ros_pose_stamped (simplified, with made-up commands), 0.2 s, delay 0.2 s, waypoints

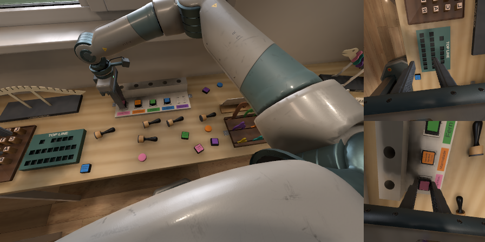R 603 92 44, 0 -1 -100, -98 21 0, 32. L 442 401 186, 0 -1 -100, 98 -17 0, 50. Base. Camera 119 -21 548, 49 -19 -85, -35 -94 0
right_pose: {position: {x: 0.6028, y: 0.0923, z: 0.0443}, orientation: {x: 0.629, y: -0.777, z: 0.003, w: 0.001}}
right_gripper: {position: 0.0321}
left_pose: {position: {x: 0.4416, y: 0.4011, z: 0.1861}, orientation: {x: 0.766, y: 0.643, z: -0.002, w: 0.002}}
left_gripper: {position: 0.0501}
base: {forward: 0.0000, left: 0.0000, turn_left: 0.000}

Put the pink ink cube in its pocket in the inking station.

right_pose: {position: {x: 0.6022, y: 0.0935, z: 0.0443}, orientation: {x: 0.631, y: -0.776, z: 0.004, w: 0.002}}
right_gripper: {position: 0.0280}
left_pose: {position: {x: 0.4418, y: 0.4007, z: 0.1862}, orientation: {x: 0.770, y: 0.638, z: 0.001, w: 0.002}}
